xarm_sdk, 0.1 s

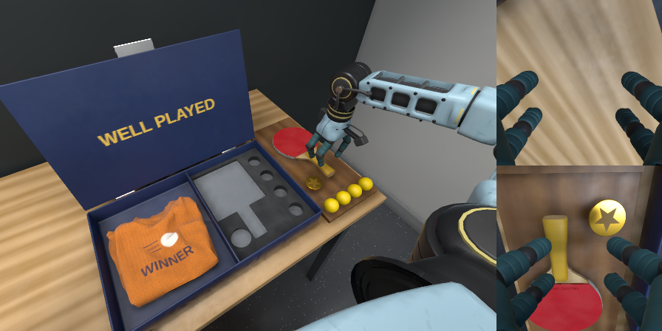R 410 -474 912, 0 0 -100, -1 100 0, 45, tips 19 -31 131, 19 31 131, -19 31 131, -19 -31 131. L 396 286 991, 0 0 -100, -87 50 0, 69, tips 19 43 131, 19 -42 131, -19 -43 131, -19 43 131. Base. Head -32 49. Camera 119 -41 1404, 56 -35 -75, -52 -85 0
right.set_servo_cartesian([409.7, -474.1, 911.7, -179.9, 0.3, -179.5])
right.set_gripper_position(344)
right.move_thumb(18.5, -30.7, 130.9)
right.move_index(18.6, 30.7, 130.7)
right.move_middle(-18.6, 31.0, 130.7)
right.move_ring(-18.6, -31.3, 131.0)
left.set_servo_cartesian([395.7, 286.0, 991.1, 180.0, -0.2, -119.9])
left.set_gripper_position(526)
left.move_thumb(18.7, 43.0, 131.2)
left.move_index(18.6, -42.3, 131.5)
left.move_middle(-18.6, -42.9, 130.8)
left.move_ring(-18.6, 42.5, 130.8)
base.move(0.0, 0.0, 0.0)
head.move(-31.6, 48.7)

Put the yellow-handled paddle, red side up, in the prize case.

right.set_servo_cartesian([420.3, -487.4, 900.9, -179.9, 0.2, -179.5])
right.set_gripper_position(302)
right.move_thumb(18.5, -29.7, 130.9)
right.move_index(18.6, 29.7, 130.7)
right.move_middle(-18.6, 30.0, 130.7)
right.move_ring(-18.6, -30.3, 131.0)
left.set_servo_cartesian([395.8, 286.0, 991.1, 180.0, -0.2, -119.9])
left.set_gripper_position(528)
left.move_thumb(18.7, 43.2, 131.2)
left.move_index(18.6, -42.7, 131.5)
left.move_middle(-18.6, -43.2, 130.8)
left.move_ring(-18.6, 42.9, 130.8)
head.move(-31.4, 48.7)
